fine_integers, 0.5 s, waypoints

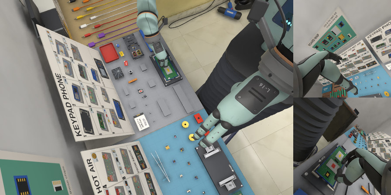R 267 -332 29, -1 1 -100, 33 94 0, 8, tips 14 25 91, 15 54 92, 5 37 63. L 470 -29 464, 0 0 -100, -100 0 0, 81, tips 13 10 103, 18 -89 104, 3 -90 105. Base. Camera 614 -52 799, -23 -25 -94, -71 70 -1
26703,-33215,2855,-5218,-30831,-107,814,1440,2457,9068,1478,5397,9172,540,3663,6263,46988,-2928,46366,22211,-22192,-27,8060,1269,1030,10332,1783,-8902,10426,340,-8951,10525,0,0,0

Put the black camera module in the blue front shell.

37276,-29579,1855,-2338,-29352,-203,377,1446,2563,9025,1484,5124,9135,539,3665,6275,47103,-2843,46307,22219,-22204,-18,8060,1269,1030,10332,1784,-8902,10426,340,-8952,10525,16,-86,6
